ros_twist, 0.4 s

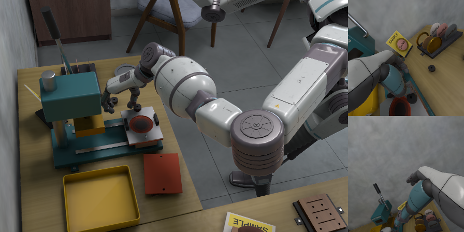R 717 -93 431, 22 89 -40, 96 -12 25, 119, tips 21 -14 152, 30 130 154, 6 130 155. L 708 195 89, -1 1 -100, -99 -11 1, 43, tips 30 -30 153, 34 -93 155, 9 -93 154. Camera 620 1086 1017, -7 -68 -73, -100 1 9

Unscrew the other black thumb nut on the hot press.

right_twist: {linear: {x: 0.000, y: 0.004, z: 0.000}, angular: {x: 0.00, y: 0.00, z: 0.00}}
right_gripper: {position: 0.119}
right_thumb: {thumb_x: 0.000, thumb_y: 0.000, thumb_z: 0.000}
right_index: {index_x: 0.000, index_y: 0.000, index_z: 0.000}
right_middle: {middle_x: 0.000, middle_y: 0.000, middle_z: 0.000}
left_twist: {linear: {x: -0.091, y: 0.029, z: 0.000}, angular: {x: 0.00, y: 0.00, z: 0.00}}
left_gripper: {position: 0.049}
left_thumb: {thumb_x: -0.012, thumb_y: 0.011, thumb_z: -0.001}
left_index: {index_x: 0.000, index_y: 0.000, index_z: 0.000}
left_middle: {middle_x: 0.000, middle_y: 0.000, middle_z: 0.000}
